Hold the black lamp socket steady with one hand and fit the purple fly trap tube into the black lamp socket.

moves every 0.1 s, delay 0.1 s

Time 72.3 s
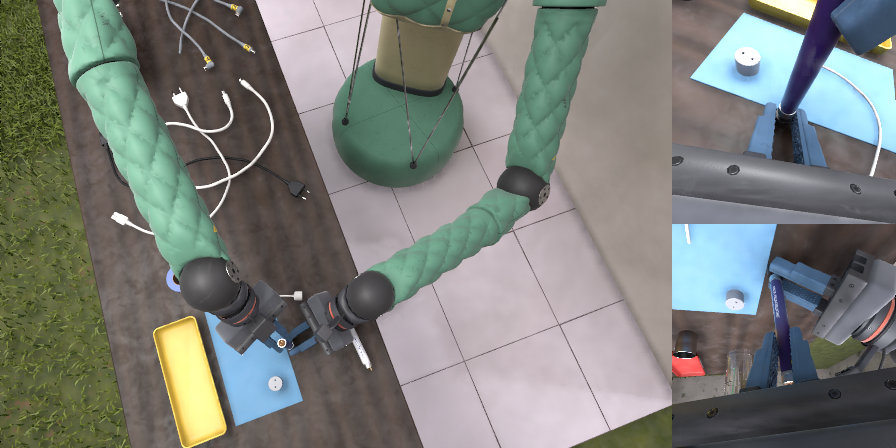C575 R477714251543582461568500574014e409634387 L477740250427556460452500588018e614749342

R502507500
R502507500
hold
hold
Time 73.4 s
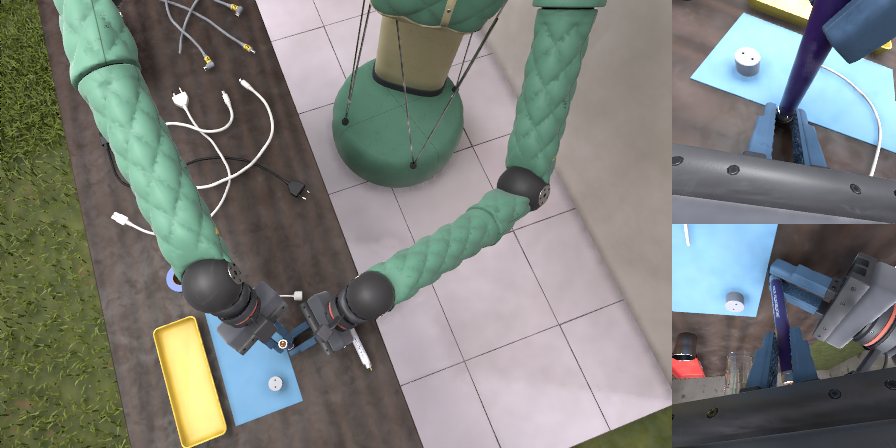C575 R477715251542582462568500574014e410633386 L477739250427556460452500588018e614749342

hold
R501498501
R501500501500500500522 L501501501
L501501501
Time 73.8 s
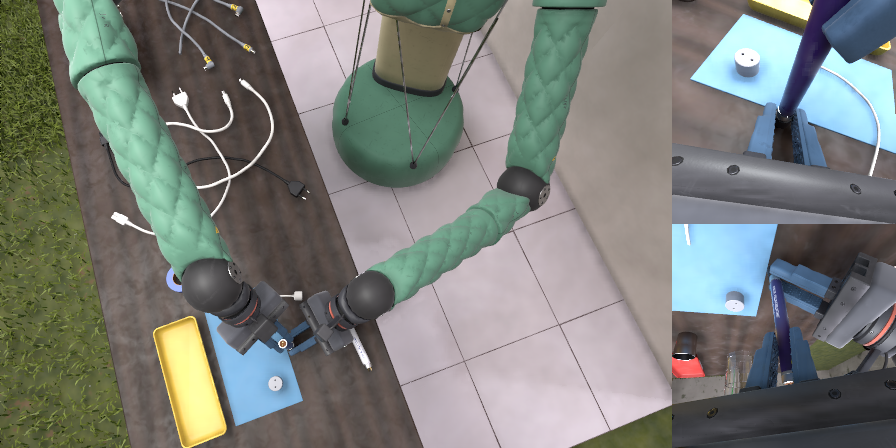C575 R477715251542582462568500574014e410634386 L477739251427556460452500588018e614749342

hold
hold
L501500501500500500518
hold
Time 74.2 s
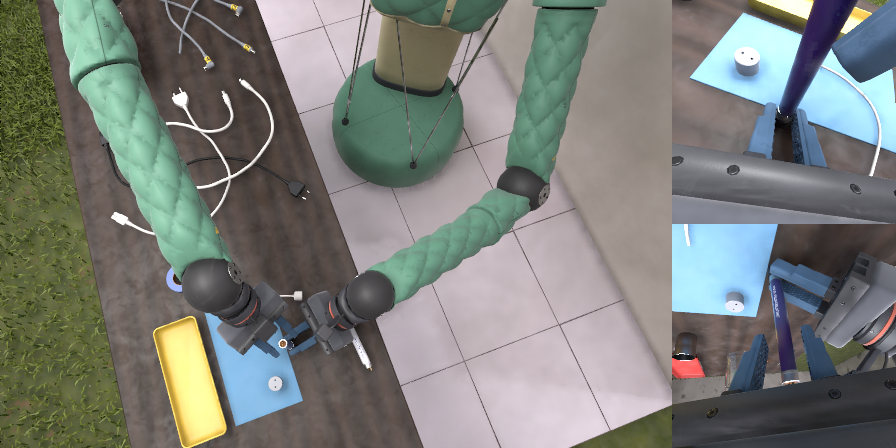C575 R477715251542582462568500574036e410634386 L477740251427556460452500588018e614750342

hold
hold
R501497502 L502497501
R498492504 L506494503
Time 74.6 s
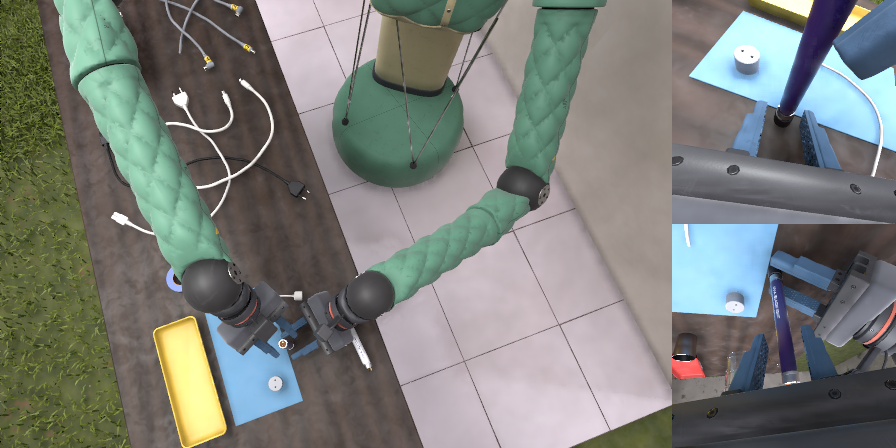C575 R477716251542582462568500574036e409634387 L477740251427556460452500588036e614750342

R495486506 L511489506
R491475511e496494506 L520482511e511503501
R486465515 L527474516
R481453518 L534466519
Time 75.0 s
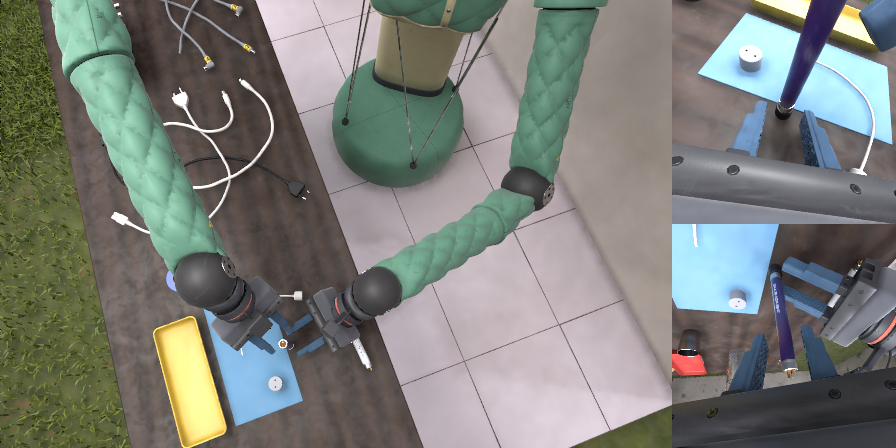C575 R474709254542582461568500574036e406628392 L483735254427556460452500588036e621751343

R481449519 L535460520
R482451517 L532462518
R487460514 L526467514
R493475508 L516479508
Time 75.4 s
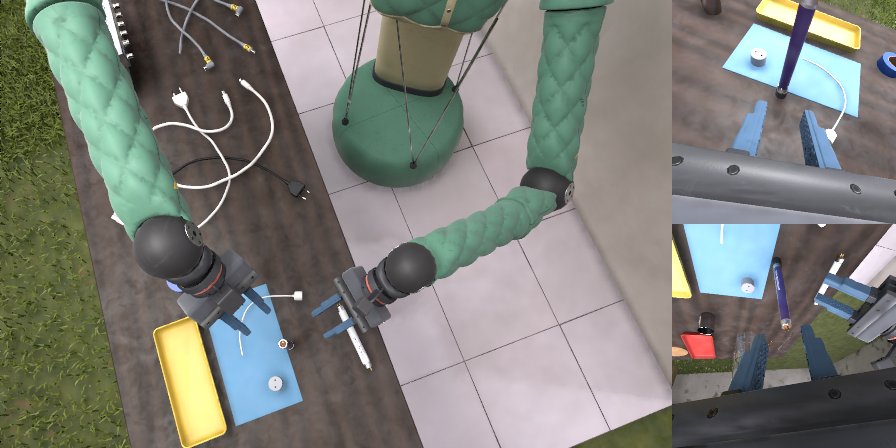C575 R466689262542582461568500573036e401620402 L496720261427556460452500588036e632749342

R498490503
hold
hold
hold
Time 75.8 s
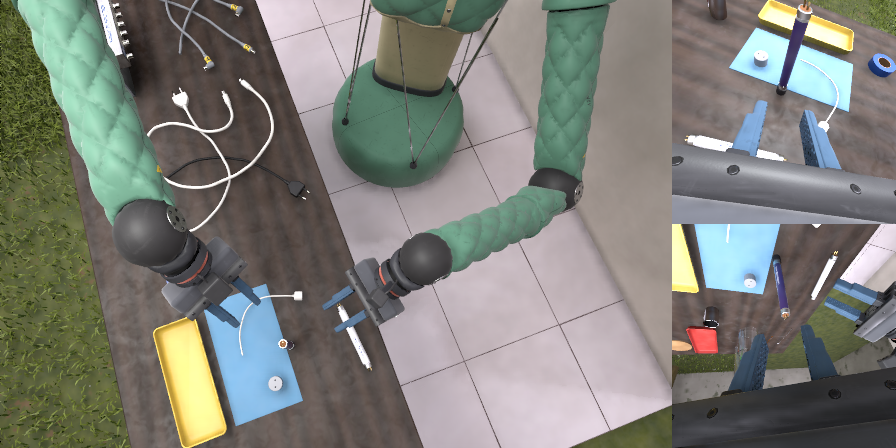C575 R465685263542582462568500574036e400620403 L499717262427556460452500588036e632748341

hold
hold
R502498502 L501497501
hold
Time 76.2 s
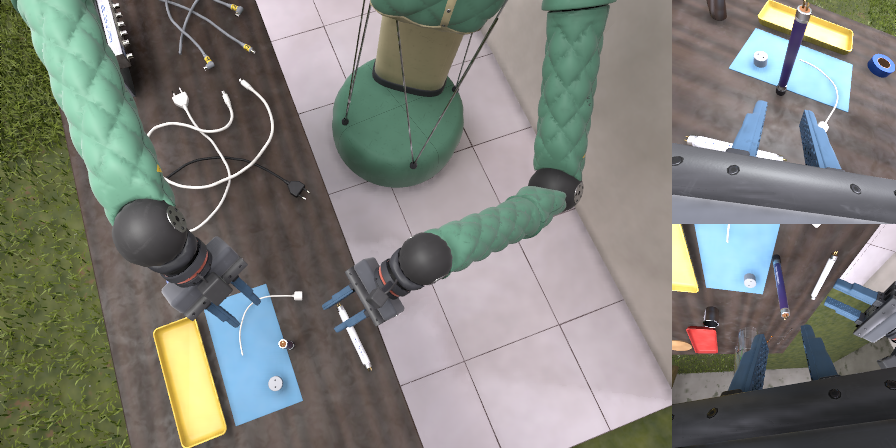C575 R465685263542582461568500574036e400620403 L499717263427556460452500588036e632748341

R501498501 L501498501
hold
hold
hold
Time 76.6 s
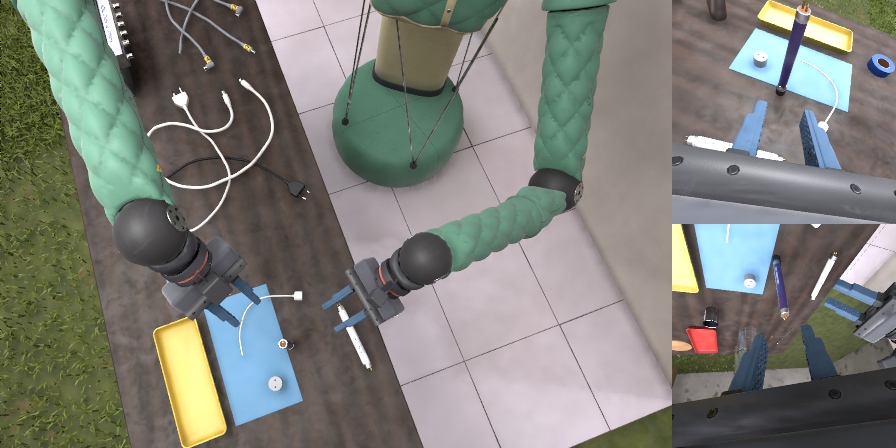C575 R465685263542582462568500574036e400620404 L499717263427556460452500588036e632748341

hold
hold
hold
hold
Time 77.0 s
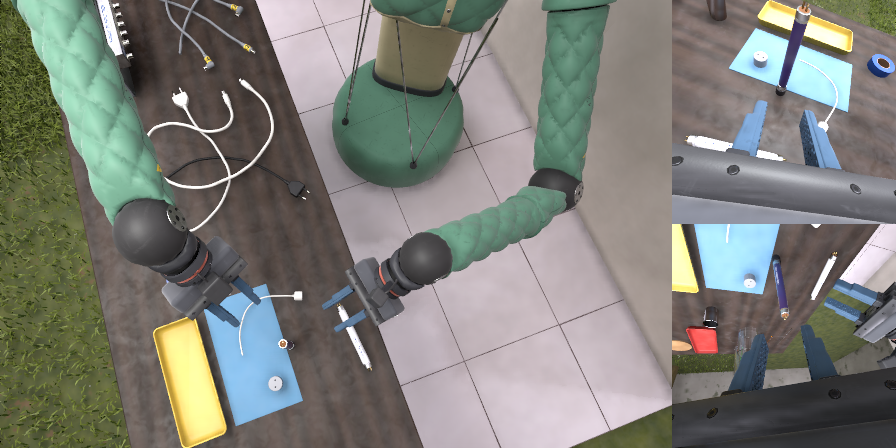C575 R465685263542582462568500574036e400620404 L499717263427556460452500588036e632748341

done
